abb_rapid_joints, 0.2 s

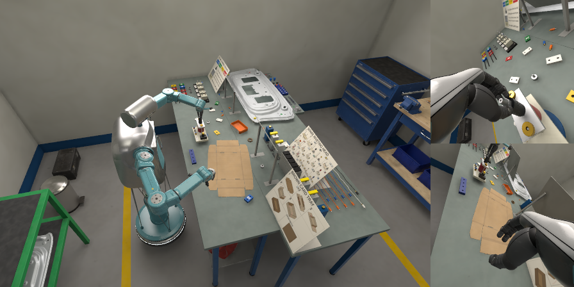R joints 75 84 -68 114 105 -60 -25, 413 -336 247, 0 0 -100, 62 78 0, 40, tips 15 19 124, 24 74 125, 7 74 125. L joints 91 50 -93 89 60 -109 128, 505 404 199, 0 0 -100, 5 -100 0, 16, tips 15 -30 124, 24 -62 125, 6 -62 125. Torso joints 384. Base. Camera 213 -1251 1466, 18 70 -69, 97 -25 0
T_ROB_R: MoveAbsJ [75.1,84.1,-67.8,114.1,104.6,-59.7,-25.5], vmax, fine, tool0;
T_ROB_R: g_MoveTo 39.9;
T_ROB_R: Set_thumb [14.5,19.1,124.2];
T_ROB_R: Set_index [23.9,74.1,125.3];
T_ROB_R: Set_middle [6.7,73.9,124.8];
T_ROB_L: MoveAbsJ [90.9,50.1,-92.7,89.4,59.6,-109.0,128.5], vmax, fine, tool0;
T_ROB_L: g_MoveTo 16.4;
T_ROB_L: Set_thumb [15.1,-30.5,124.1];
T_ROB_L: Set_index [24.1,-61.9,125.1];
T_ROB_L: Set_middle [5.9,-61.9,125.2];
Set_torso [383.8];
Set_base [0.0,0.0,0.0];

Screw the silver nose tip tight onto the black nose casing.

T_ROB_R: MoveAbsJ [75.0,84.1,-67.8,113.9,104.7,-59.7,-25.6], vmax, fine, tool0;
T_ROB_R: g_MoveTo 40.0;
T_ROB_R: Set_thumb [14.7,19.6,124.2];
T_ROB_R: Set_index [23.9,73.7,125.3];
T_ROB_R: Set_middle [6.7,73.6,124.8];
T_ROB_L: MoveAbsJ [90.9,49.9,-92.8,89.1,59.7,-109.2,128.4], vmax, fine, tool0;
T_ROB_L: g_MoveTo 0.0;
T_ROB_L: Set_thumb [16.1,-38.5,122.1];
T_ROB_L: Set_index [23.1,-58.9,124.0];
T_ROB_L: Set_middle [5.9,-58.9,124.2];
Set_base [-0.1,0.0,0.0];
